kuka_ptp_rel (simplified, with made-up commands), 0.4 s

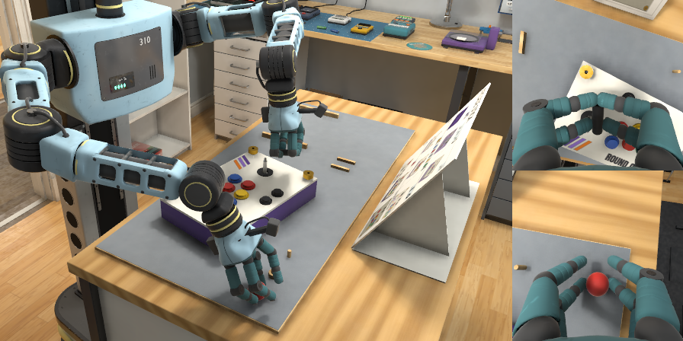R joints 85 35 -92 65 -98 52 -78, 696 -204 38, 49 18 -85, 35 -94 0, 27, tips 18 -22 131, 19 21 131, -19 22 131, -19 -22 131. L joints 105 22 -101 85 -86 85 -4, 541 80 122, 16 7 -98, 42 -91 0, 0, tips 18 6 108, 19 -7 108, -19 -13 108, -19 13 108. Torso joints 652. Base. Camera 1082 -743 679, -52 68 -52, 78 63 3

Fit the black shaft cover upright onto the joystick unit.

R: GRIP(27.7)
L: PTP_REL {A1 2.82, A2 6.95, A3 -1.96, A4 17.27, A5 -14.25, A6 -9.01, A7 -5.59}
